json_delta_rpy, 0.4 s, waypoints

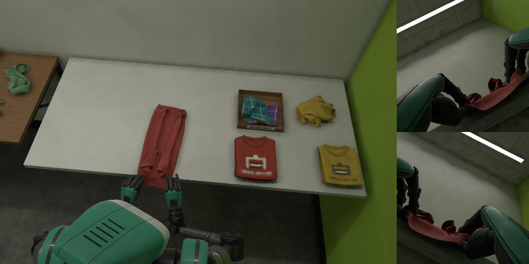R 520 -38 808, 96 26 -12, 12 3 99, 1, tips 16 36 125, 21 51 126, 4 52 128, -13 46 121, -27 95 107. L 515 86 805, 96 -26 -13, -12 4 -99, 1, tips 16 -37 125, 22 -53 126, 7 -54 127, -13 -47 121, -28 -49 110. Base. Camera -201 -216 2262, 57 4 -82, 10 -100 2

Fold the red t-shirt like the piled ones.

{"right": {"position": {"x": -7.0, "y": -3.2, "z": 20.0}, "rotation": {"roll": -0.2, "pitch": 10.2, "yaw": -0.1}, "grip": 0.00, "thumb": {"thumb_x": 4.7, "thumb_y": 38.0, "thumb_z": -20.3}, "index": {"index_x": -3.2, "index_y": -24.4, "index_z": -12.5}, "middle": {"middle_x": 1.0, "middle_y": -17.0, "middle_z": -8.9}, "ring": {"ring_x": 0.1, "ring_y": 0.9, "ring_z": 0.0}, "little": {"little_x": -0.1, "little_y": -9.0, "little_z": 3.4}}, "left": {"position": {"x": -9.8, "y": -2.0, "z": 22.3}, "rotation": {"roll": 0.2, "pitch": 9.8, "yaw": 0.0}, "grip": 0.00, "thumb": {"thumb_x": 5.1, "thumb_y": -42.6, "thumb_z": -24.1}, "index": {"index_x": -3.3, "index_y": 26.6, "index_z": -13.2}, "middle": {"middle_x": -2.5, "middle_y": 14.5, "middle_z": -8.1}, "ring": {"ring_x": 0.0, "ring_y": -0.4, "ring_z": 0.0}, "little": {"little_x": 0.0, "little_y": -0.4, "little_z": 0.0}}}
